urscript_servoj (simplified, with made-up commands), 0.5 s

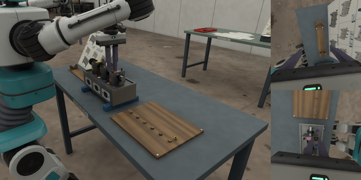R joints 117 40 -109 115 -71 81 -7, 393 -151 182, 0 0 -100, -97 22 0, 19. L joints 105 62 -91 102 -80 101 -57, 443 324 214, 0 0 -100, 99 -15 0, 128. Torso joints 359. Base. Camera -178 -865 504, 65 63 -43, 70 -71 1
right: servoj([2.0499, 0.6955, -1.8984, 2.0085, -1.2410, 1.4137, -0.1203])
right: rq_move(217)
left: servoj([1.8374, 1.0765, -1.5863, 1.7859, -1.3999, 1.7551, -1.0014])
left: rq_move(0)
set_torso([0.359])
set_base([0.000, 0.000, 0.0000])

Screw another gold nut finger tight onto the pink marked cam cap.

right: servoj([1.9593, 0.7138, -1.7898, 2.0104, -1.2908, 1.4874, -1.2436])
left: servoj([1.8388, 1.0756, -1.5857, 1.7852, -1.3992, 1.7566, -1.0009])
set_base([0.000, 0.000, -0.0001])
